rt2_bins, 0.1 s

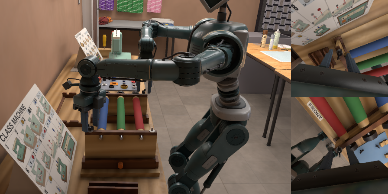R 349 94 185, 0 1 -100, 98 -22 0, 42. L 491 488 184, 1 -1 -100, -44 -90 1, 42. Base. Camera 239 1362 651, 7 -93 -37, -99 -10 5

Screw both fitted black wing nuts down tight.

0 128 128 128 128 128 174 158 128 128 128 128 129 172 158 128 128 128
